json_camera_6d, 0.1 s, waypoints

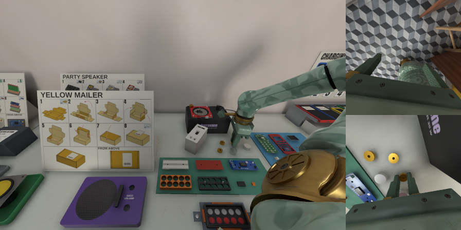R 283 123 588, 0 82 57, 18 -56 81, 20. L -415 592 244, 0 83 56, 59 -45 67, 110. Base. Head -44 34. Camera 1268, 0 -83 -56
{"right": {"position": [0.283, 0.123, 0.588], "rotation": [-0.983, -0.104, 0.149, 0.181, -0.559, 0.809], "gripper": 0.020}, "left": {"position": [-0.415, 0.592, 0.244], "rotation": [-0.806, -0.329, 0.491, 0.591, -0.455, 0.666], "gripper": 0.110}, "base": [0.000, 0.000, 0.000], "head": [-0.766, 0.593]}

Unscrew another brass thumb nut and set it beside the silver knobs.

{"right": {"position": [0.283, 0.123, 0.588], "rotation": [-0.983, -0.104, 0.148, 0.181, -0.559, 0.809], "gripper": 0.030}, "left": {"position": [-0.415, 0.592, 0.244], "rotation": [-0.801, -0.339, 0.493, 0.598, -0.451, 0.662], "gripper": 0.110}, "base": [0.000, 0.000, 0.001], "head": [-0.755, 0.597]}
